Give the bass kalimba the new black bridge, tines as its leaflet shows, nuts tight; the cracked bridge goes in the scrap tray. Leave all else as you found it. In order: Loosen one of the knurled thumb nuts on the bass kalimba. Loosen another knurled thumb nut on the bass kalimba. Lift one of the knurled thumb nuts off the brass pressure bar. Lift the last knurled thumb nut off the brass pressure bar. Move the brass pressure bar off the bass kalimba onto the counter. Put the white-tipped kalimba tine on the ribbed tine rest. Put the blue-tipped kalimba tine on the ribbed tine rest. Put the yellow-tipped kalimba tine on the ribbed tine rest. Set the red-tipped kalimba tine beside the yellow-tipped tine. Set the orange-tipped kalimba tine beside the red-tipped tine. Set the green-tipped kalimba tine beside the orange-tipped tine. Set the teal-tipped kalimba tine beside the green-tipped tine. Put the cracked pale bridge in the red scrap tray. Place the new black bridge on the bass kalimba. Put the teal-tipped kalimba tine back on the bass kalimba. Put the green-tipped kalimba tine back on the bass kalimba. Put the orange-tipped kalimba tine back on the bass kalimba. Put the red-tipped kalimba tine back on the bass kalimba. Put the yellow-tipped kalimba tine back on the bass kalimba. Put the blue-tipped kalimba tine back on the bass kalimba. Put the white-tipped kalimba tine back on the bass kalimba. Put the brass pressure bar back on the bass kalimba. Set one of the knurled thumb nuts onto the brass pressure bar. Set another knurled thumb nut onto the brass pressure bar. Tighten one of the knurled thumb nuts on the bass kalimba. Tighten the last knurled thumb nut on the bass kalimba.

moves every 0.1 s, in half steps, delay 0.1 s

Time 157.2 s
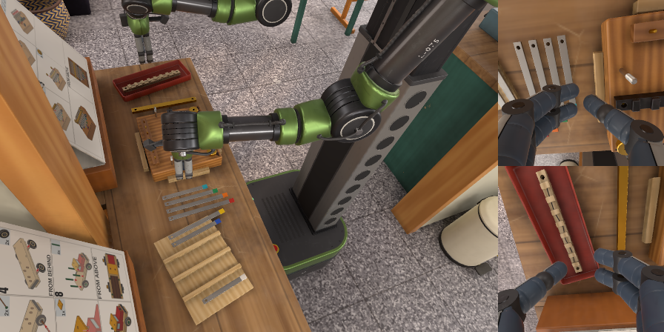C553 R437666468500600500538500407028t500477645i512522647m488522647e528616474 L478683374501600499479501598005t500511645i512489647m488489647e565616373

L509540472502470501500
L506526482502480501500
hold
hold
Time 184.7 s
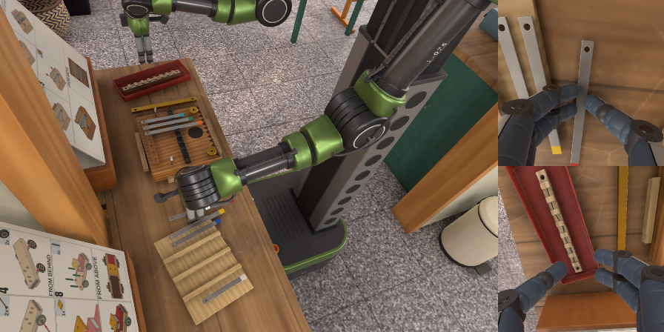C553 R437665468500600500538500407028t500477645i512522647m488522647e528616474 L484698354500600500462500592005t500512646i512490646m488489647e568616368

Lm500505500
Lt500495500i500505500m500505500
Lt500498500i500501500m500501500
Lt500495498i500503499m500504499
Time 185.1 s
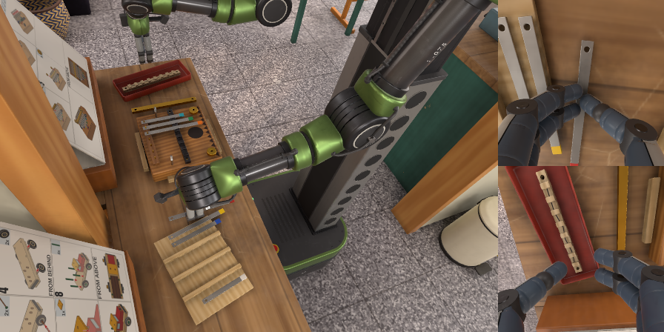C553 R437665468500600500538500407028t500477645i512522647m488522647e528616474 L484698354500600500462500592000t500506646i512493647m488493647e568616368

Lt500492496i500506497m500507497
Lt500490495i500508496m500508496
hold
Li500508497
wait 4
L502502501
hold
hold
hold
L500484503
L498466506
L491448523
L483438547
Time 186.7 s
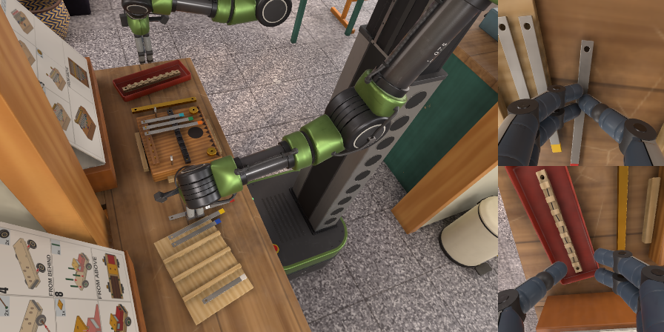C553 R437666468500600500538500407028t500477645i512522647m488522647e528616474 L484696354500600500462500592000t500506645i512493647m488493647e569616368

L474430573
L466422594
L460418605
L457418612
